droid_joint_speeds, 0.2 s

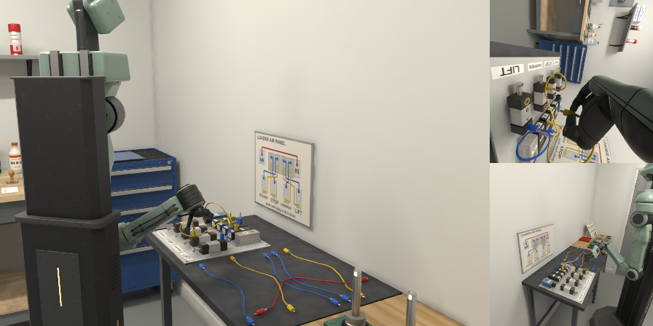R joints 76 -13 134 72 -101 -127, 370 -223 141, 77 -38 -51, 47 88 7, 0, tips 23 43 128, 24 69 130, 8 54 76, -14 51 68. Torso joints 668. Base. Camera -1187 -768 651, 95 24 -19, 25 -97 0

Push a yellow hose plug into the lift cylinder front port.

[0.13, -0.22, -0.27, 0.01, 0.04, -0.58, 1.00, 0.000, 0.000, 0.000, 0.000, 0.000, 0.000, 0.000, 0.000, 0.000, 0.000, 0.000, 0.000, 0.000, 0.000, 0.000, 0.00]
